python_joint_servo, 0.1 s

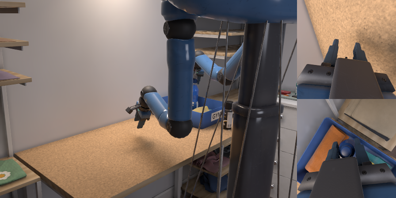R joints 6 40 69 -13 -76 21, 766 -336 209, 51 -27 -82, -46 -89 0, 39. L joints -4 -10 117 -1 -72 -88, 491 192 84, 56 -1 -83, -83 4 -56, 39. Torso joints 676. Base. Camera -892 813 615, 87 -42 -26, -44 -90 1
right.servo_j([0.105, 0.700, 1.197, -0.220, -1.322, 0.369])
right.gripper.move(0.039)
left.servo_j([-0.069, -0.181, 2.036, -0.024, -1.264, -1.542])
left.gripper.move(0.039)
torso.move(0.676)
base.move(0.000, 0.000, 0.000)

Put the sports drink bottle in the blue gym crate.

right.servo_j([0.100, 0.720, 1.168, -0.218, -1.312, 0.368])
right.gripper.move(0.030)
left.servo_j([-0.068, -0.183, 2.038, -0.024, -1.263, -1.542])
